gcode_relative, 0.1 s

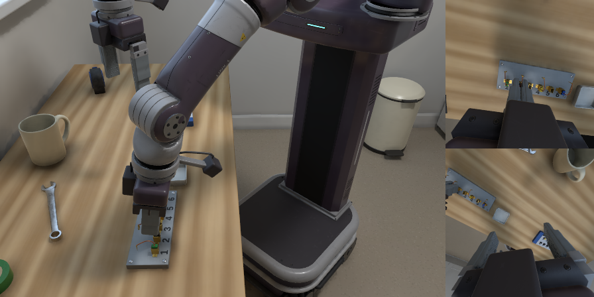R 513 -119 936, 0 0 -100, 0 -100 0, 94. L 633 86 773, 12 -12 -99, -71 -71 0, 5. Camera 852 468 1245, -58 -56 -59, -69 72 0

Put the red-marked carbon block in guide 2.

T2 G91 G1 X0.0 Y0.1 Z-2.4 A0.0 B0.0 C0.0 S4.5
